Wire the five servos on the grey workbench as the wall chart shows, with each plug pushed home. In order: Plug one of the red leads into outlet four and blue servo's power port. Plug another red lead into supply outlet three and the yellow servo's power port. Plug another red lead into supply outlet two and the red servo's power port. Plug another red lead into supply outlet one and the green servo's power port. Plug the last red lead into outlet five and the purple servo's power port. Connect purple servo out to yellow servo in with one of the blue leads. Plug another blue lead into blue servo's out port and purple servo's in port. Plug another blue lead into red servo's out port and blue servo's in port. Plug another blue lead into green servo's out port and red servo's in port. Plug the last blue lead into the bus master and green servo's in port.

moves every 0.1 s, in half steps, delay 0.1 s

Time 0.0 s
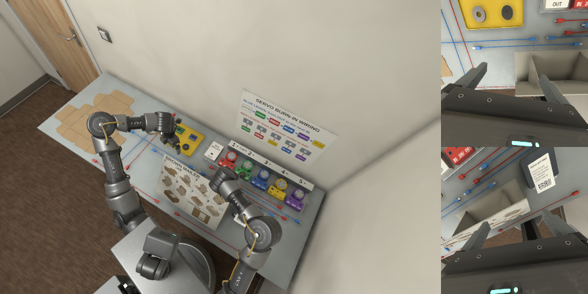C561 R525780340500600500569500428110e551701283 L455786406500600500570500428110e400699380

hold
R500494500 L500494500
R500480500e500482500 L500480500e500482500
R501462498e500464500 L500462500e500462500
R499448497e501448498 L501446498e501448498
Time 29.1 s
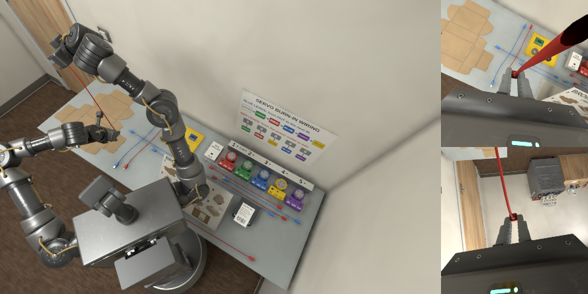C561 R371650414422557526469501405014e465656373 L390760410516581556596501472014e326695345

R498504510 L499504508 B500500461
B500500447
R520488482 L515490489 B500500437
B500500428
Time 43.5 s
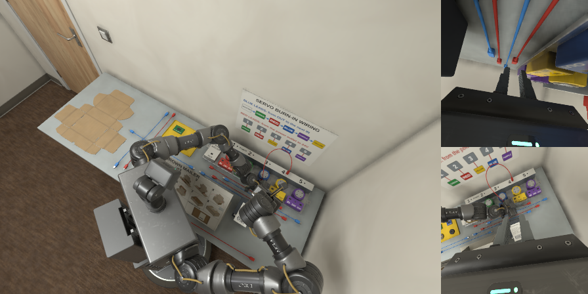C561 R572743329538582543575500434021e573688247 L601839349572558462547500588021e514760411

L502500501
L512506496500502500500
L526516489500504500500
L547534478499508502500
L559544469497508501500
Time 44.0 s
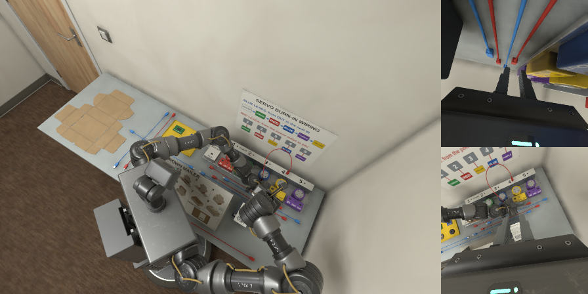C561 R572742329538582543575500434021e573688247 L604841348572558461548500588021e516764406

L551538475498506499500
L528524483
L510510495
hold
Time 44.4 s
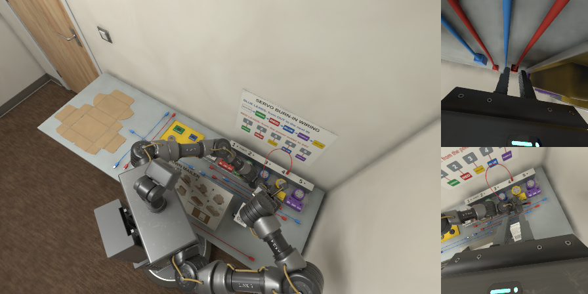C561 R572743329538582543575500434021e573688247 L613847343570557457551501586021e518771396

hold
hold
hold
R500500500500500500513 L500500500500500500479
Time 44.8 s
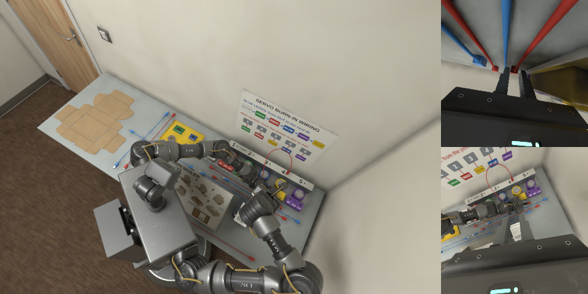C561 R572743329538582543575500434021e573688247 L613847344570557458551501586021e518771396

hold
hold
hold
hold
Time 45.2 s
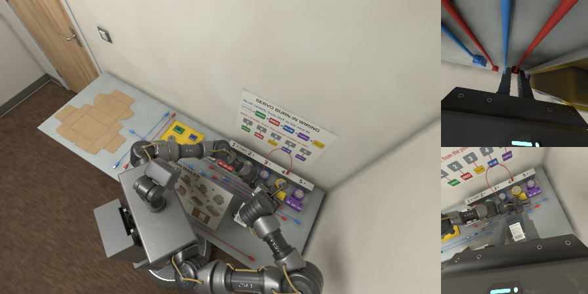C561 R572743329538582543575500434034e573688247 L613847344570557458551501586014e518771396

hold
L500492500
L500478500
L502444501500498500500
L502406501500496500500
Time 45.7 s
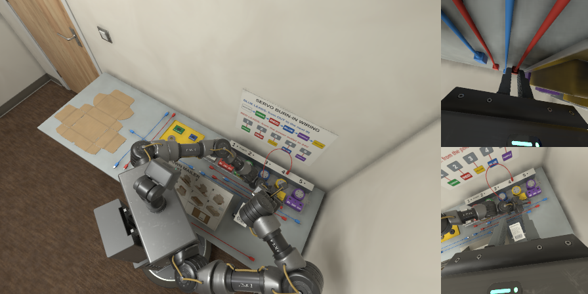C561 R572743329538582543575500434034e573688247 L613843344570557458551501586014e518767398

L503370499502494501500
L500352500502494501500
L503346499502492501500
L504346501499490502500
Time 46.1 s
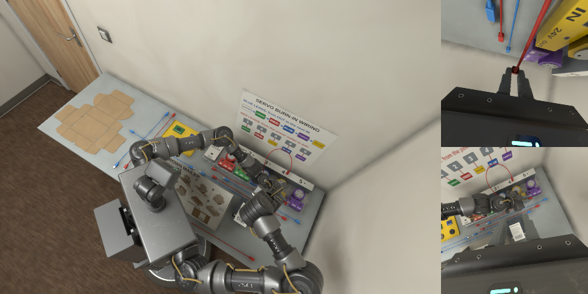C561 R572743329538582543575500434034e573688247 L613817344572557462547500588014e519747405

L504344500499488502500
L506344500500488500500
L507342498500486500500
L508344497502488501500
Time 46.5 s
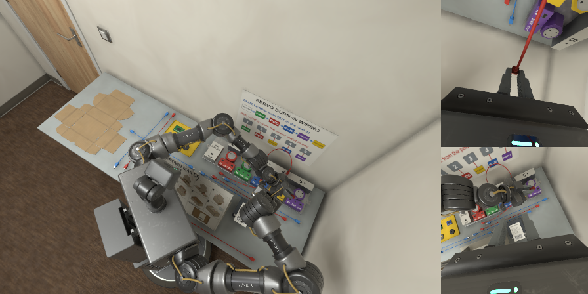C561 R572743329538582543575500434034e573688247 L614787344575557467539501592014e518727407

L508342497502488501500e487390473
L510342497500488500500e486392464
L500356504500488500500
L484374513500490500500
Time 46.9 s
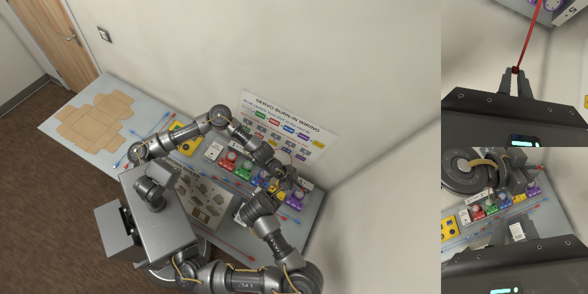C561 R572743329538582543575500434034e573688247 L616758344577558474532500595014e515707402

L451406532500492500500
L417438554
L390466573
R497498503 L376480581500500500500
